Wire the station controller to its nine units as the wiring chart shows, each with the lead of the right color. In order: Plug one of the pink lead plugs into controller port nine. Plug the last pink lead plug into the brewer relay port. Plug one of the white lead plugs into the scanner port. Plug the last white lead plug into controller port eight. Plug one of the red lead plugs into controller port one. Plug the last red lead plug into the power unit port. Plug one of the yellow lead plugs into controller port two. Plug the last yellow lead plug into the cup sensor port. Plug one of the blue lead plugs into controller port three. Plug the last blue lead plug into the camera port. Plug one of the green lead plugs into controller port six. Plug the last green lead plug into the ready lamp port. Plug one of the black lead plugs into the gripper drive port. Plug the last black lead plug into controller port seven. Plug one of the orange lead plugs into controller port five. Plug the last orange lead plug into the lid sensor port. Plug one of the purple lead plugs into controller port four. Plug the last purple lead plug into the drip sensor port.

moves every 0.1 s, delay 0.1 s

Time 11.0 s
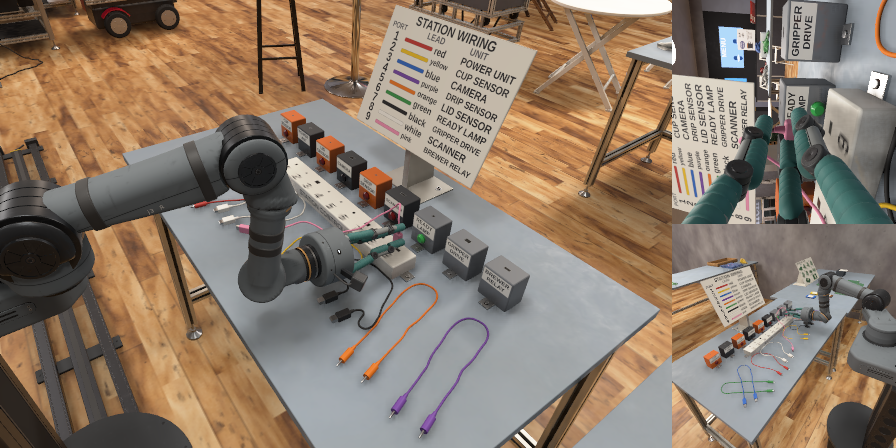C539 R530655431583513554531570436022e469587391

R502502502499499498500
R503503503498499497500
R502505502
R500507500
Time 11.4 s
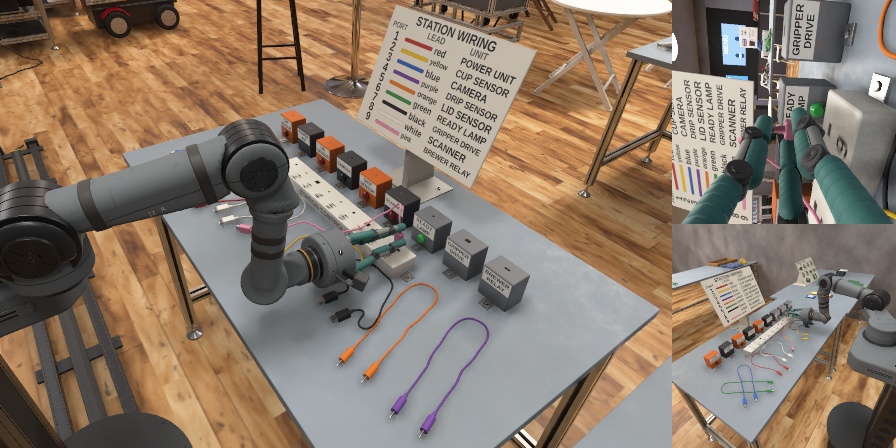C539 R531656432583512555534568435022e469589391

R500507499
R500505499
R500504500
R500504501
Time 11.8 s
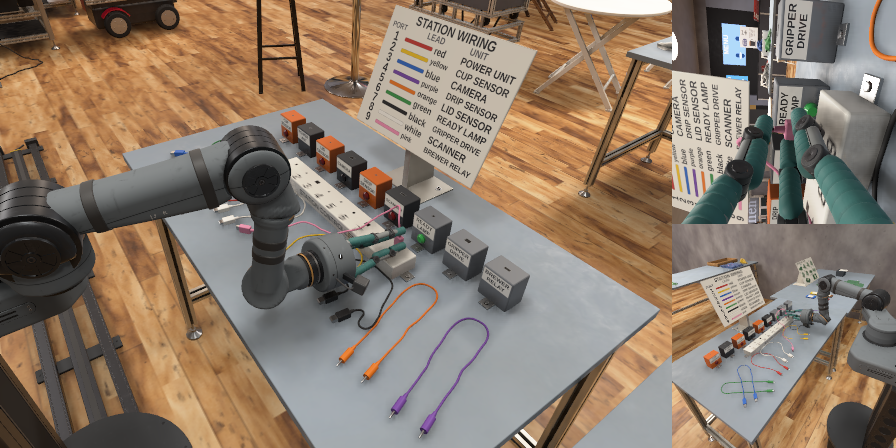C539 R531659432583511555534568435022e470592391

hold
R500503500
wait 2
R500506501499500501500
R500510501
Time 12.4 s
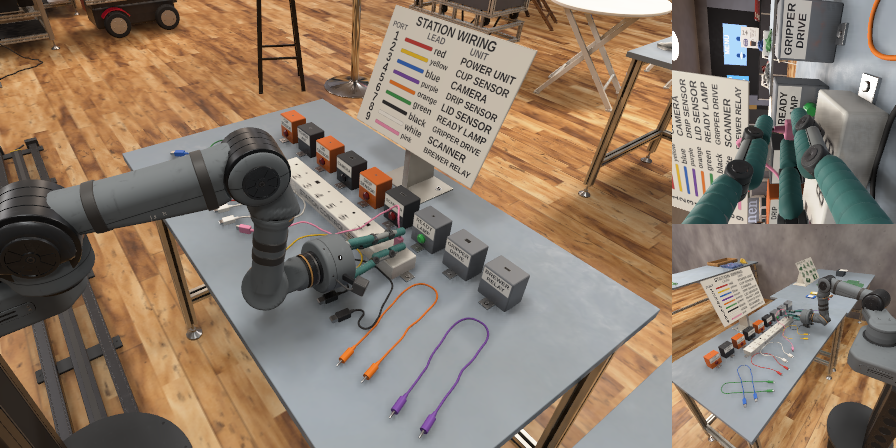C539 R530659432583511555534568435022e470593391

R501514500499499503500
R501516500500498504500
R500515501499500502500
R500514501499501500500
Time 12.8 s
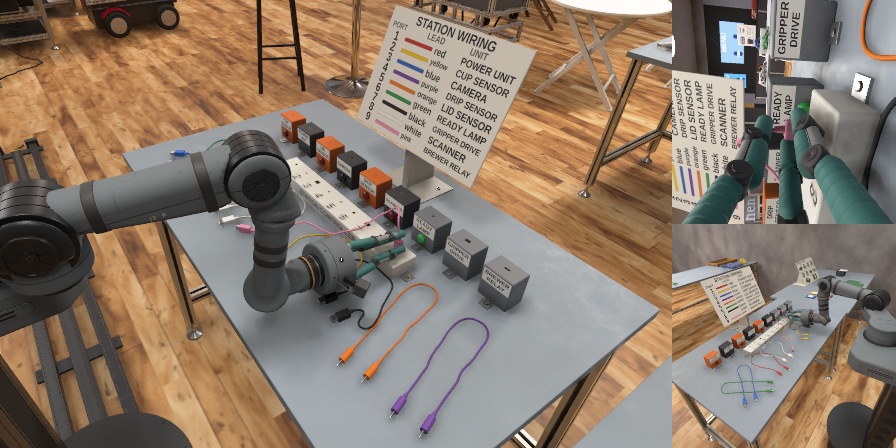C539 R531661432582512556534568435022e470593390

R500514501498501500500
R501513501497501504500
R501507501499500504500
R501501500501499503500
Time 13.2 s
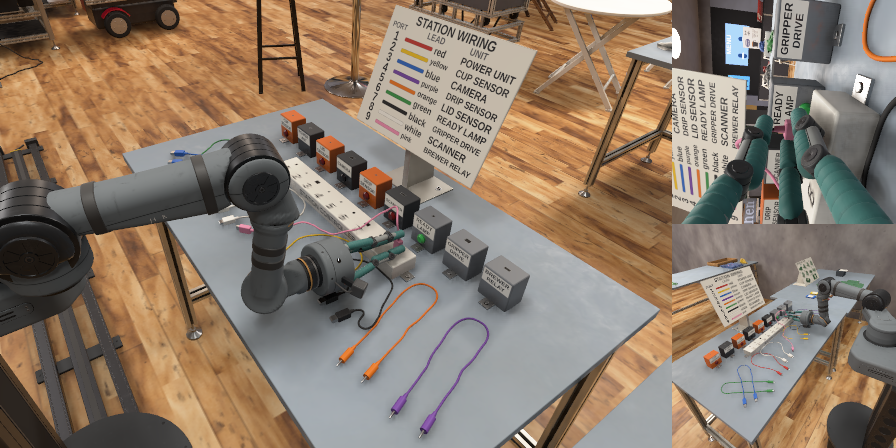C539 R530661432583511554535566434022e470595391

R500500500
hold
hold
R500500501501500500512
